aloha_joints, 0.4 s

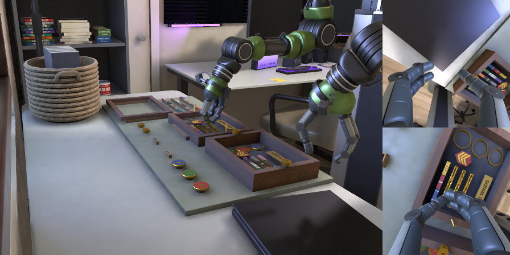R joints 17 -14 104 -2 -55 153, 406 -371 825, -11 -30 -95, -99 -6 13, 0, tips 0 -9 145, 12 5 145, -12 11 147. L joints -10 16 82 39 -87 106, 564 66 889, -1 0 -100, 8 -100 0, 47, tips 0 32 145, 12 -32 147, -12 -32 147. Torso joints 713. Base. Camera 1313 333 1196, -72 -61 -33, -66 75 2
[-0.174, 0.280, 1.423, 0.673, -1.512, 1.857, 0.37, 0.000, 0.032, 0.145, 0.012, -0.032, 0.147, -0.012, -0.032, 0.147, 0.300, -0.236, 1.815, -0.028, -0.952, 2.667, 0.00, 0.000, -0.009, 0.145, 0.012, 0.005, 0.145, -0.012, 0.011, 0.147, 0.713, 0.000, 0.000, 0.000]

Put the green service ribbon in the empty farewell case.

[-0.174, 0.280, 1.424, 0.673, -1.512, 1.857, 0.37, 0.000, 0.033, 0.145, 0.012, -0.032, 0.147, -0.012, -0.032, 0.147, 0.292, -0.227, 1.757, -0.002, -0.889, 2.678, 0.00, 0.000, -0.006, 0.145, 0.012, 0.006, 0.145, -0.012, 0.004, 0.145, 0.713, 0.000, 0.000, 0.000]
